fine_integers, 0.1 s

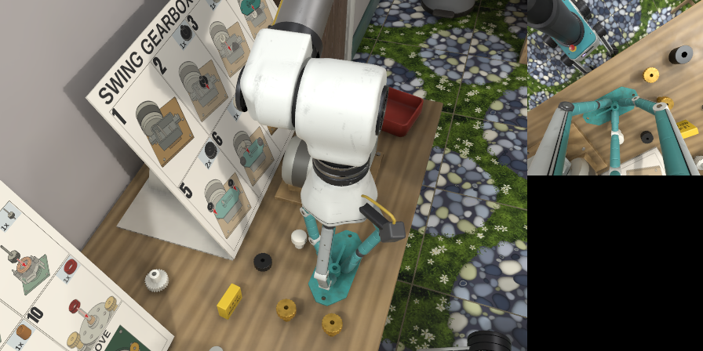R 413 33 15, 0 0 -100, 93 36 0, 15, tips 0 -14 199, 12 7 199, -12 6 199. Camera 371 425 648, 21 -63 -75, -97 -24 -6
41327,3276,1507,17750,25912,-35,1456,0,-1401,19892,1203,670,19918,-1158,647,19938

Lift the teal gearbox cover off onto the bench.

41318,3186,2413,17959,25785,-55,1619,0,-1499,19885,1293,702,19922,-1233,706,19933
